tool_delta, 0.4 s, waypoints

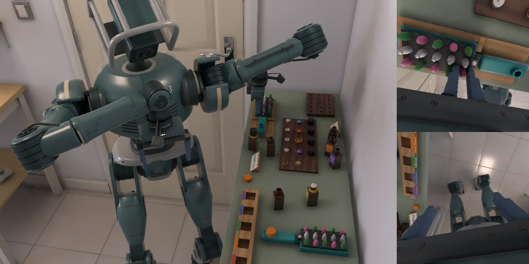R -141 711 799, 0 100 0, -97 0 -23, 110. L 172 906 1293, 0 100 0, -21 0 -98, 16. Base. Camera 952, -5 61 79, 100 7 0

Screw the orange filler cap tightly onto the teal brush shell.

R500500500 L500500486500500500498 B500500500
